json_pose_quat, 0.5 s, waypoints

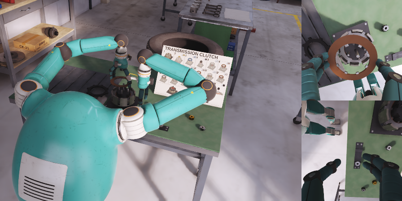R 350 -183 170, 1 0 -100, 99 13 1, 52, tips 0 -35 145, 12 34 146, -12 35 147. L 519 -2 144, 0 -1 -100, -37 -93 1, 110, tips 0 67 146, 12 -61 147, -12 -60 146. Base. Camera -718 -490 945, 80 20 -57, 29 -95 8
{"right": {"position": [0.350, -0.183, 0.170], "rotation": [0.004, 0.658, 0.753, 0.003], "gripper": 0.052, "thumb": [0.000, -0.035, 0.145], "index": [0.012, 0.034, 0.146], "middle": [-0.012, 0.035, 0.147]}, "left": {"position": [0.519, -0.002, 0.144], "rotation": [0.005, 0.982, -0.189, -0.001], "gripper": 0.110, "thumb": [0.000, 0.067, 0.146], "index": [0.012, -0.061, 0.147], "middle": [-0.012, -0.060, 0.146]}, "base": [0.000, 0.000, 0.000]}

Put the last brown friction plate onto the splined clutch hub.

{"right": {"index": [0.012, 0.035, 0.146]}, "left": {"position": [0.523, -0.016, 0.111], "rotation": [0.007, 0.982, -0.189, 0.001], "gripper": 0.095, "thumb": [0.000, 0.051, 0.148], "index": [0.012, -0.048, 0.148], "middle": [-0.012, -0.048, 0.148]}}
